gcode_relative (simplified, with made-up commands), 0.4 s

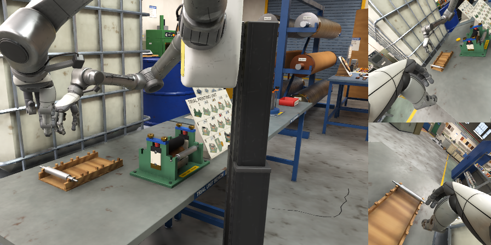R 596 -132 173, -1 -1 -100, 54 84 -1, 39, tips 14 23 134, 26 78 136, 7 78 136, -11 43 71. L 427 401 341, 1 -9 -100, -42 90 -9, 32, tips 15 -27 134, 25 -74 136, 7 -75 135, -11 -44 71. Base. Camera 110 1078 539, 1 -97 -26, -100 -1 2

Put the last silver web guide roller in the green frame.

T1 G91 G1 X1.1 Y89.7 Z-49.2 A0.0 B0.0 C0.0 S39.7
T2 G91 G1 X-16.7 Y39.3 Z4.6 A3.9 B0.2 C8.4 S32.1
M100 (base) 0.0 -0.1 0.0
